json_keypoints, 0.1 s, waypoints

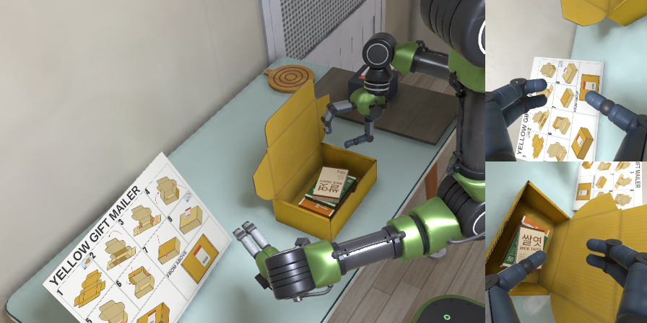R 450 -30 204, 43 66 -62, 59 31 74, 52, tips 0 -35 134, 12 34 135, -12 34 135. L 446 353 206, 88 -42 -24, -30 -10 -95, 47, tips 0 33 129, 12 -32 131, -12 -32 131. Base. Camera -109 933 1114, 51 -56 -65, -81 -57 -14
{"right": {"points": [397.8, -108.4, 278.7, 428.3, -40.9, 177.7, 470.8, -18.5, 231.0], "thumb": [0.0, -34.6, 134.1], "index": [11.5, 34.3, 135.5], "middle": [-11.5, 34.0, 135.5]}, "left": {"points": [341.1, 403.5, 234.6, 436.0, 349.9, 174.2, 456.6, 356.7, 238.1], "thumb": [0.0, 32.8, 129.4], "index": [11.5, -31.8, 130.8], "middle": [-11.5, -31.7, 131.0]}, "base": [0.0, 0.0, 0.000]}

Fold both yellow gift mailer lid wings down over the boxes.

{"right": {"points": [395.9, -151.8, 265.2, 435.7, -74.3, 175.3, 485.9, -74.1, 225.8], "thumb": [0.0, -35.2, 131.8], "index": [11.5, 34.0, 133.0], "middle": [-11.5, 33.7, 133.1]}, "left": {"points": [354.1, 356.2, 220.5, 450.6, 293.3, 172.6, 473.7, 321.9, 229.9], "thumb": [0.0, 33.3, 129.4], "index": [11.5, -31.9, 130.9], "middle": [-11.5, -30.6, 131.0]}, "base": [-0.1, 0.6, 0.000]}
